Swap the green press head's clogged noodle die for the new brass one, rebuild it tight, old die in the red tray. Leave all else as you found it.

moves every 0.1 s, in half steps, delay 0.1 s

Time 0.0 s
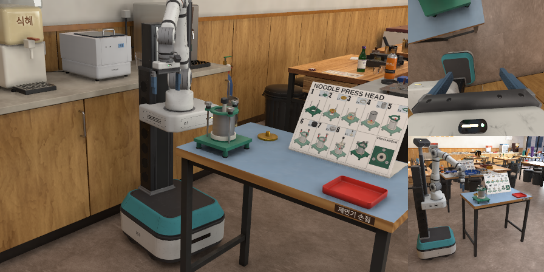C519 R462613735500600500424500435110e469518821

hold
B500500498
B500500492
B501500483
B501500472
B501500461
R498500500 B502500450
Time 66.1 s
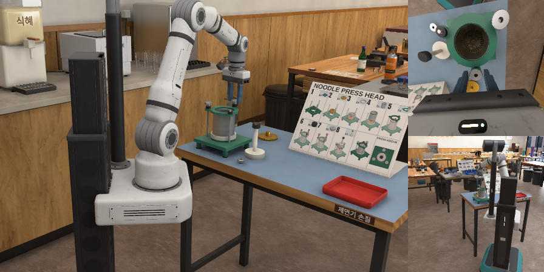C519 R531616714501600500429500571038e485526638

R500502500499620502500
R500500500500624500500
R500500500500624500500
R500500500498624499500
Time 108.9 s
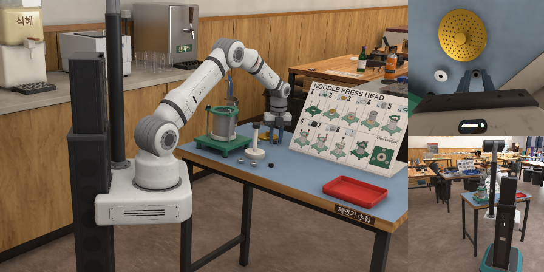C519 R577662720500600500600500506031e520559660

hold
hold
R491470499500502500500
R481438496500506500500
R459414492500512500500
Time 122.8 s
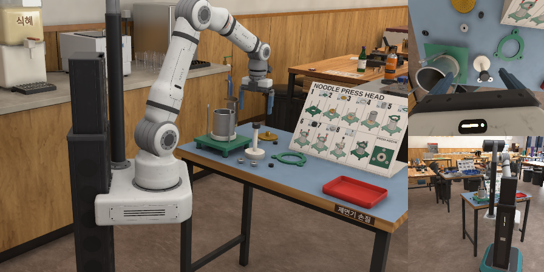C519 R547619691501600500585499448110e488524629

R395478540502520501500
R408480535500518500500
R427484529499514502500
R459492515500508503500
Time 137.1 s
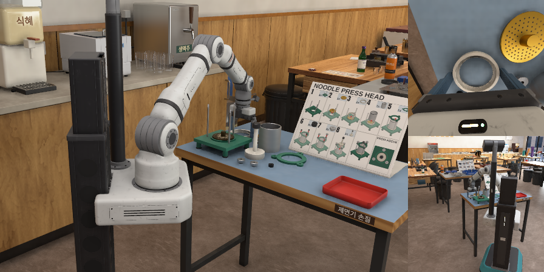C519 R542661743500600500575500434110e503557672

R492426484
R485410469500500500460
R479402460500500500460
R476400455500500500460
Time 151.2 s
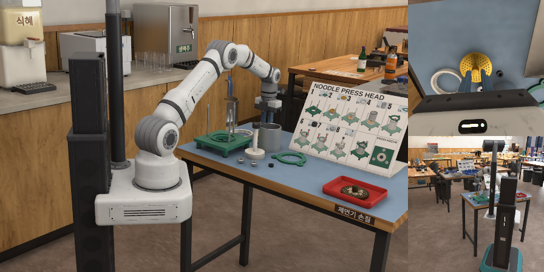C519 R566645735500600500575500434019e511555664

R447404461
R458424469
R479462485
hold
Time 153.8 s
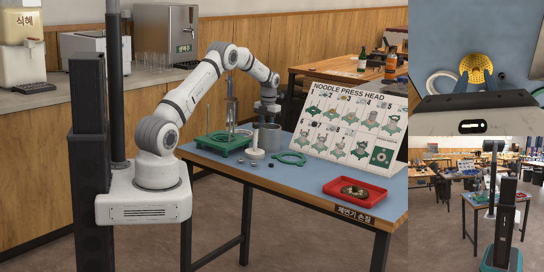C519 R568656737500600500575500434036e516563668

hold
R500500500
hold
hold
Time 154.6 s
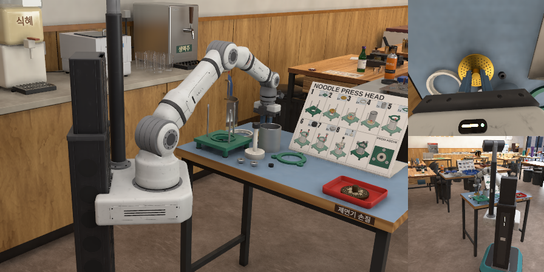C519 R567653736500600500575500434020e515561667

R455392467
R450394464
R448398462
R448398462
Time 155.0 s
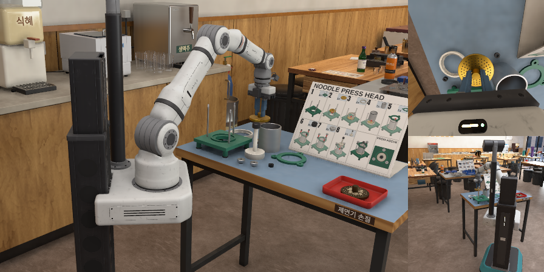C519 R559632730500600500575500434019e506546658

R445402460
R440408457
R428428450
R416450442
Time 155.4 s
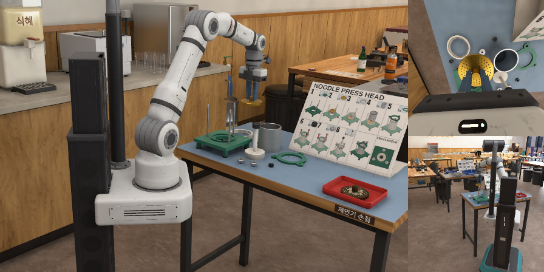C519 R547613721500600500575500434019e495533647

R409468434
R409482434
R419508441
R435538453
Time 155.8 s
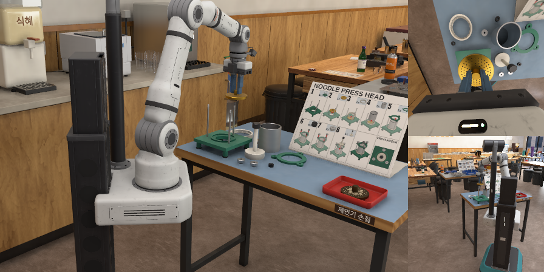C519 R530606708500600500575500434019e482523632

R461572472
R482598487
R495610496
R497608498
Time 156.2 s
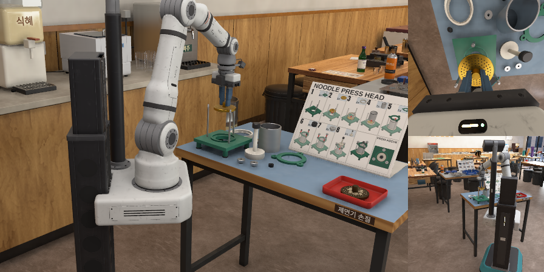C519 R521620702500600500575500434019e479522629

R497590498
R498570499
R501538498
hold
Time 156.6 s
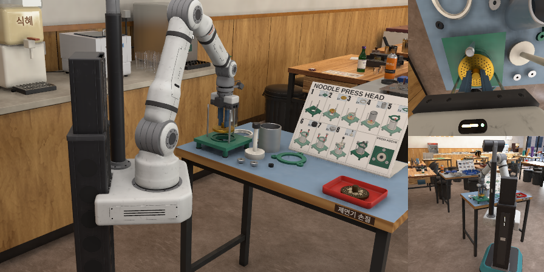C519 R520640701500600500575500434019e483525637

hold
hold
hold
hold
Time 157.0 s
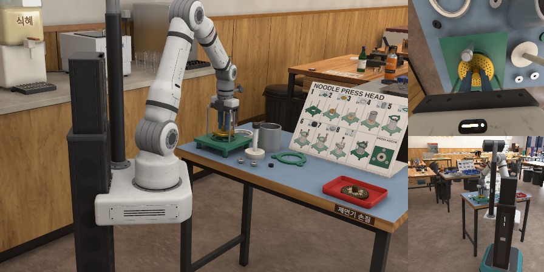C519 R520642701500600500575500434019e484526638

hold
R499504502
R499512502
R498518499
R498516499
R498514499
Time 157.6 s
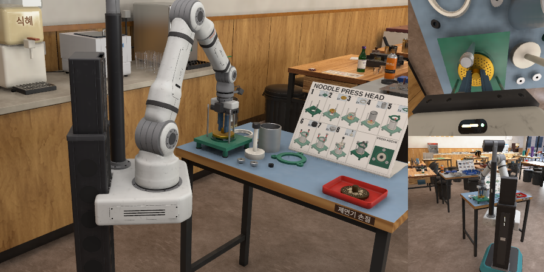C519 R520645701500600500575500434019e485526639

R500512500
hold
hold
R500498500
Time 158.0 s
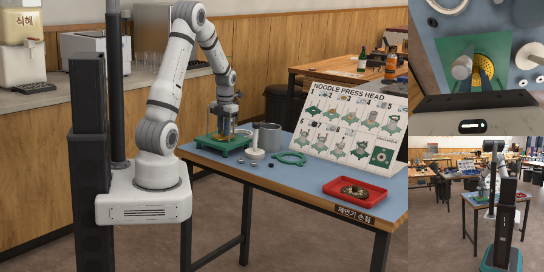C519 R520647701500600500575500434019e486527641

hold
hold
R500502500500500500516
hold
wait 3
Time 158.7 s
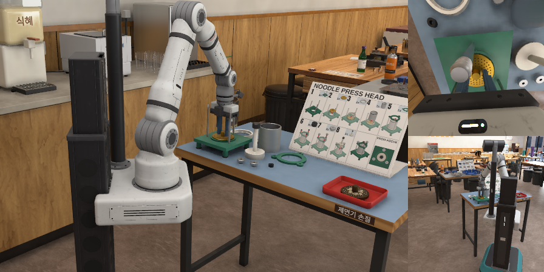C519 R520648701500600500575500434035e486527641

hold
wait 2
R500468500
R500434500
R500404500
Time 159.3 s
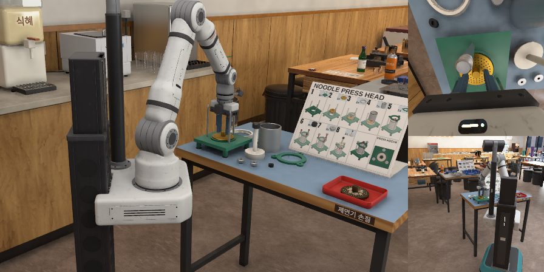C519 R520641701500600500575500434035e484526637

R500394503500500500540
R506390512500500500540
R514398525500500500540
R528422553500500500540
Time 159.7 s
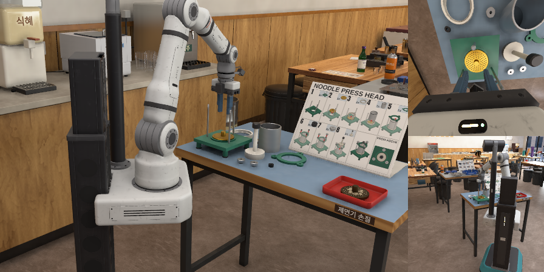C519 R521622703500600501575500434035e480522631

R541450579499500502540
R548484594499500502540
R549514592500500500540
R542552578500500500540
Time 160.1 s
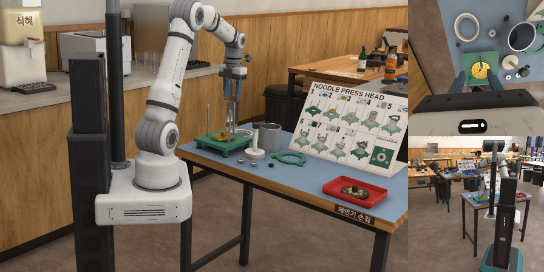C519 R529613719500600500575500434055e484526639

R535582565500500500540
R529600556501500498540
R528602553501500498532
R527600552
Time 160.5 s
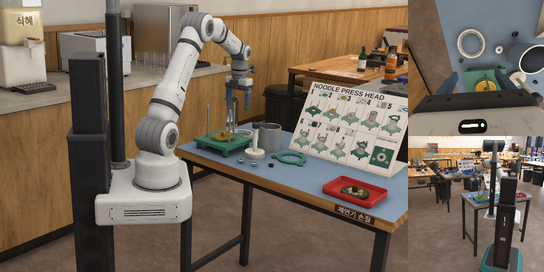C519 R536629732500600500575500434091e493537654

R527598552
R521584542
R518566533
R510538517
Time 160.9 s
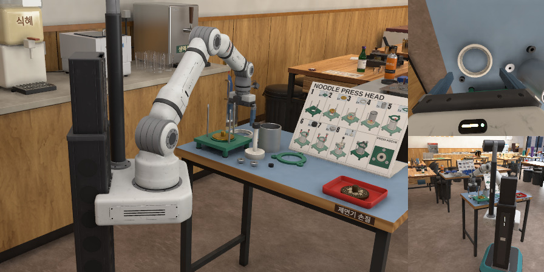C519 R541648742500600499575500434110e500550667

hold
R500500500
hold
hold
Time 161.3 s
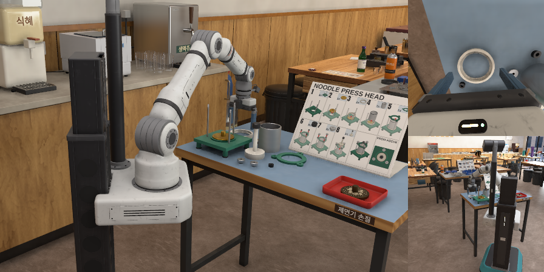C519 R542651743500600500575500434110e501553669

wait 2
R500510500
R500522500
R500536500
R500542500
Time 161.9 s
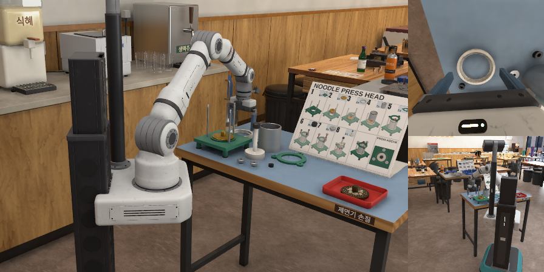C519 R542653743500600500575500434110e502554670

R500538500
R500526500500500500460
R500514500500500500460
R500506500500500500460
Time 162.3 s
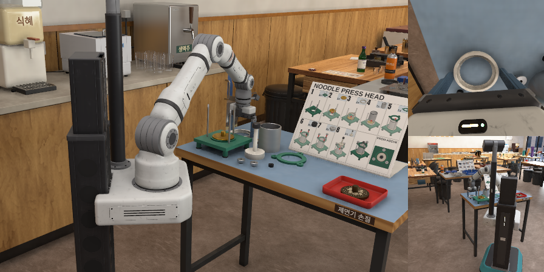C519 R542661743500600500575500434110e503557672

R500502500500500500460
R500500500500500500490
R500500500500500500490
R500500500500500500490
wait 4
R496468495
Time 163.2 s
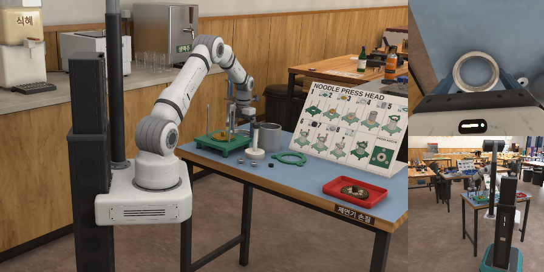C519 R542661743500600500575500434103e503557672

R494436488
R490406480
R488396476500500500500
R486388472
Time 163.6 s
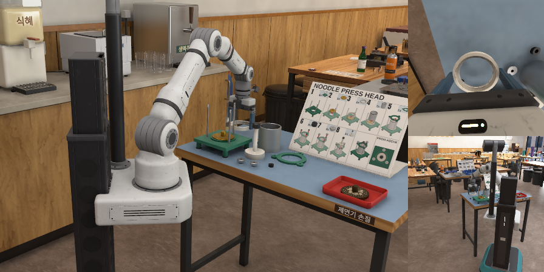C519 R540648740500600500575500434103e501551668

R484388471
R484390471
R484392471
R480398463
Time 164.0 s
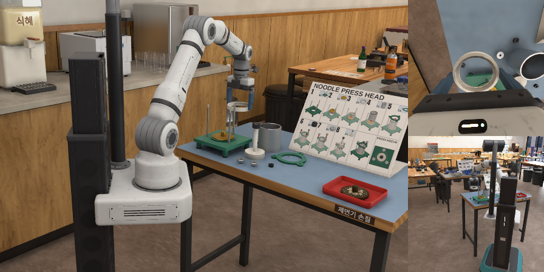C519 R537625735500600500575500434103e495540658

R474410451
R463438429
R453462412
R448476401
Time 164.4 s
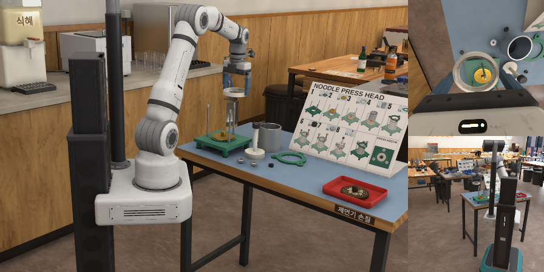C519 R531609722500600500575500434103e488530645

R449486404
R456514418
R467548439
R484582468
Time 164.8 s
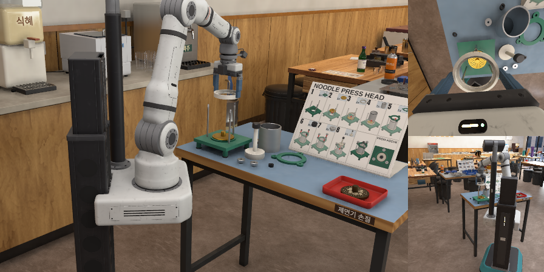C519 R521609704500600500575500434103e478521628

R495604489
R498614499
R500612500
R500594500
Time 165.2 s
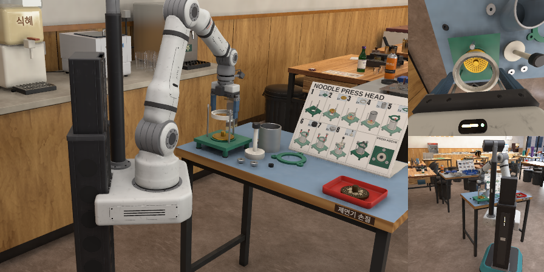C519 R520633701500600500575500434103e482524634

R500574500
R498542499
hold
hold
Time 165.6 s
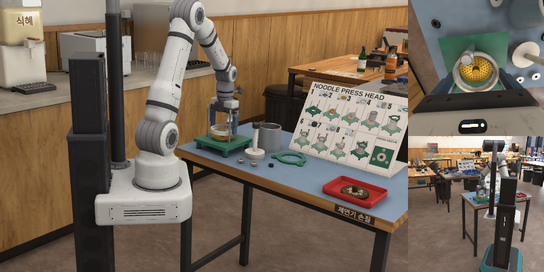C519 R520643701500600500575500434103e484526639

hold
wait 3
R502508501
R502516501
R502526501
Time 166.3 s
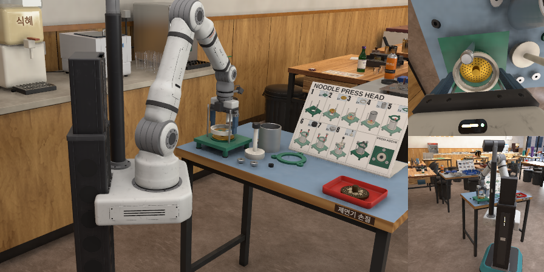C519 R520644701500600500575500434103e485526639

R500528500
R500520500
hold
hold
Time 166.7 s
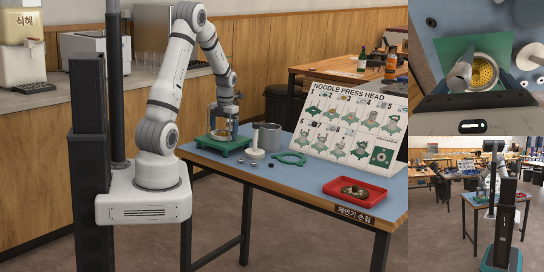C519 R520649702500600500575500434103e486528641

R500500500500500500510
hold
hold
hold
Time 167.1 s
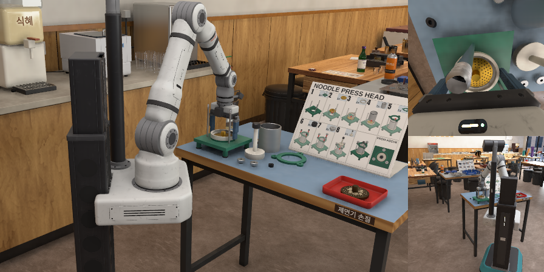C519 R520649702500600500575500434110e486528642

hold
hold
R500484500
R500466500
R500444500
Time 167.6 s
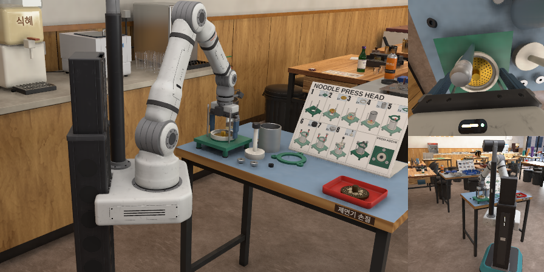C519 R520647702500600500575500434110e486528641

R500430500
R500412500
R503402500
R520402500500500500500
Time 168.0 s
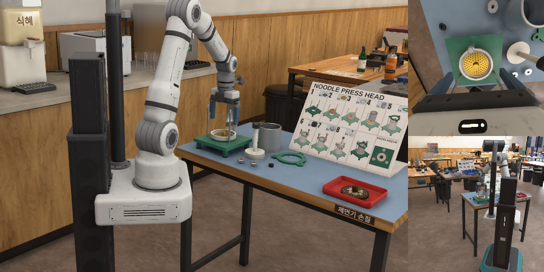C519 R520631701500600500575500434110e482524634

R542412501
R570436502
R589462503
R604484504
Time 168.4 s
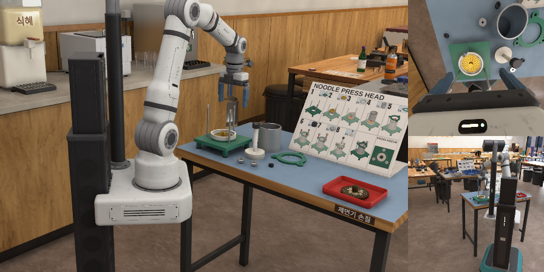C519 R531615702500600500575500434110e481522629

R604500504
R598526502
R589550503
R580566502
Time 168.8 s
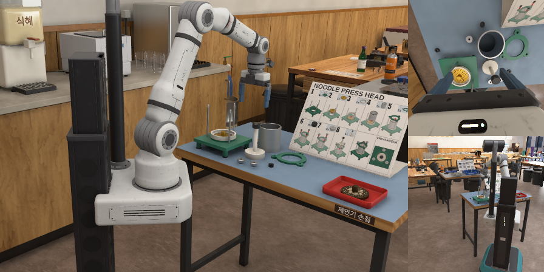C519 R551617702500600500575500434110e492527635

R573570501
R559562501
R545550503
R524528500
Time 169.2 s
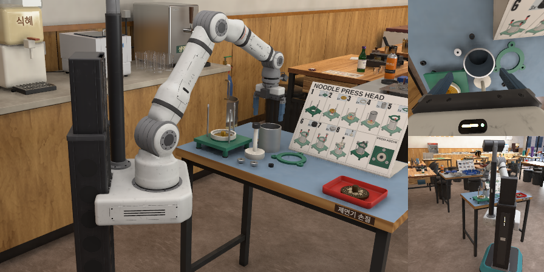C519 R566630703500600500575500434110e504535642

hold
hold
hold
hold
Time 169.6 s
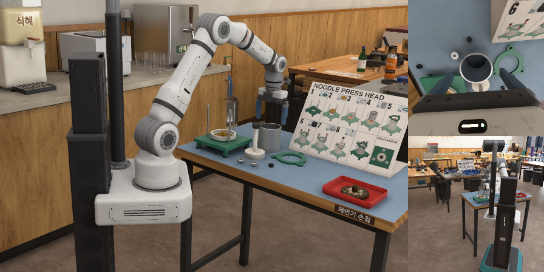C519 R568633703500600500575500434110e507537643

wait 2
R500512500
R502526501
R502542501
R500550500
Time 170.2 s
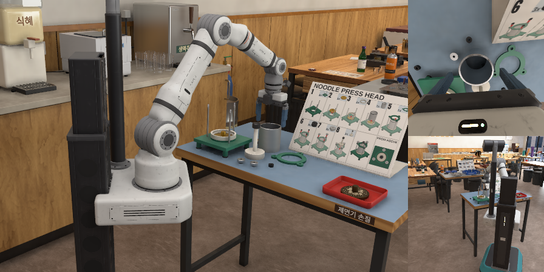C519 R568636703500600500575500434110e507538644

R498546499
R500532500500500500460
R500516500500500500460
R500506500500500500460
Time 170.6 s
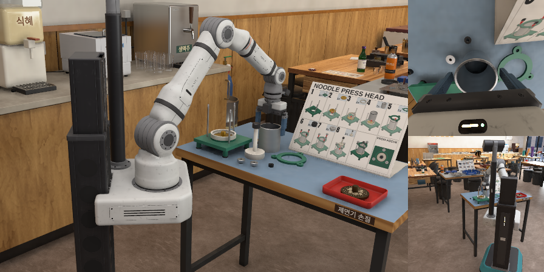C519 R568644703500600500575500434107e510540646

R500502500500500500460
R500500500500500500460
R500500500500500500490
R500500500500500500490
R500500500500500500490
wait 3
R496472499
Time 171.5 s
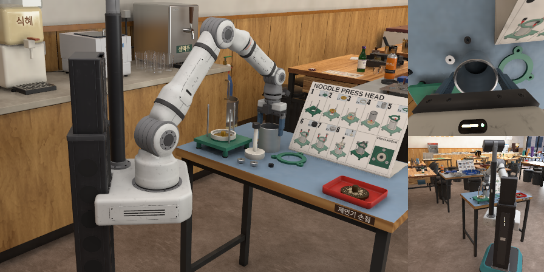C519 R568645703500600500575500434090e510541647

R491440499
R480406500
R466386500
R453388500
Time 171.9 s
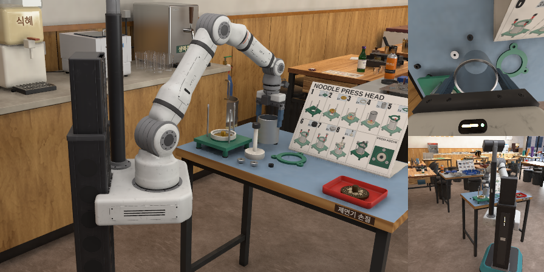C519 R565633703500600499575500434090e506537644

R444394499
R440402498
R440402498
R438402497
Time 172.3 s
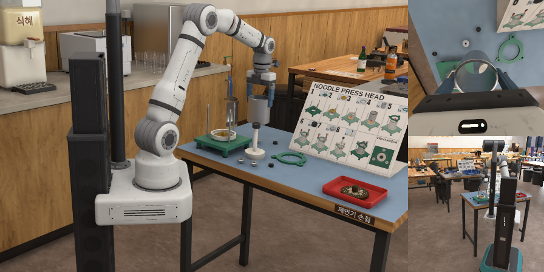C519 R554613703500600499575500434090e495529637

R434404499
R422420498
R411442497
R401470497
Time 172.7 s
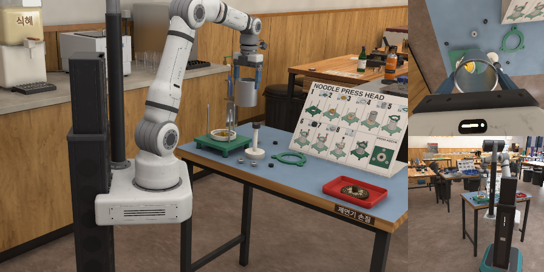C519 R539596702500600500575500434090e485523630

R401496497
R428540497
R460578498
R486600499
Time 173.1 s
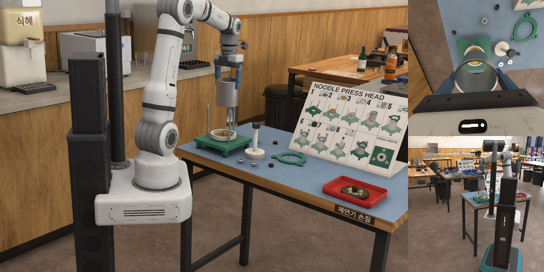C519 R522601701500600500575500434090e476520623

R493598500500500500500
R497582498
R498562499
R500532500
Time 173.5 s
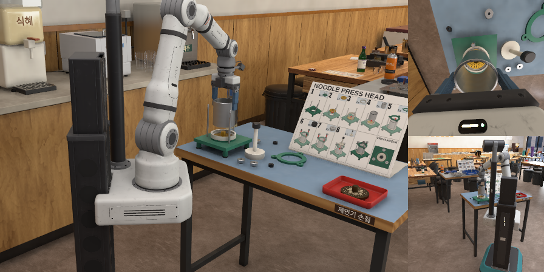C519 R520621701500600500575500434090e478521628

hold
hold
hold
hold
hold
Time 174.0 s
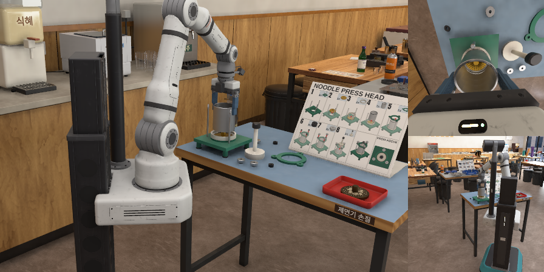C519 R520624702500600500575500434090e479522630

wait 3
R500500497
R498508499
R498516499
R500516500
R501516498
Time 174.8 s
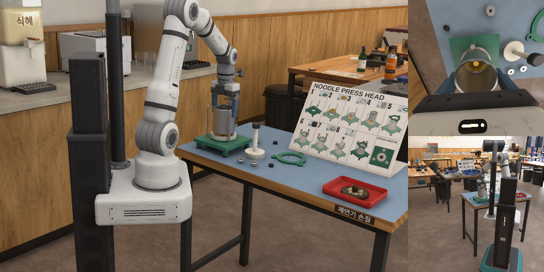C519 R520627702500600500575500434090e480523631

R498512499
R498504499
hold
hold
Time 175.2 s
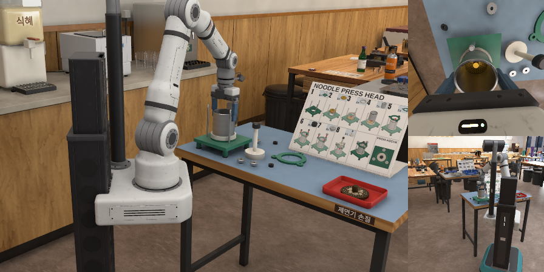C519 R520630701500600500575500434090e481523632

R500500500500500500515
hold
hold
R498502499
hold
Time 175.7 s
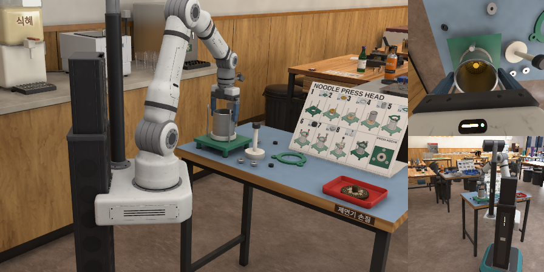C519 R520630702500600500575500434105e481523633

hold
hold
hold
R504466498500500500460
R514436495500498500460
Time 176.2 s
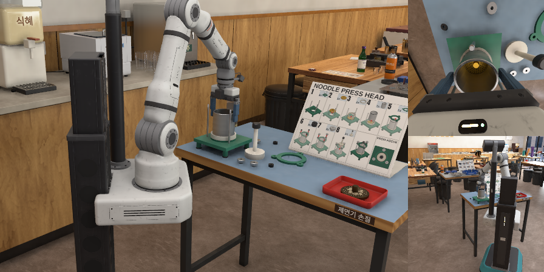C519 R520630701500600500575500434105e481523633

R545434483500492500460
R578458470500484500460
R603482464500480500460
R609496458500480500460
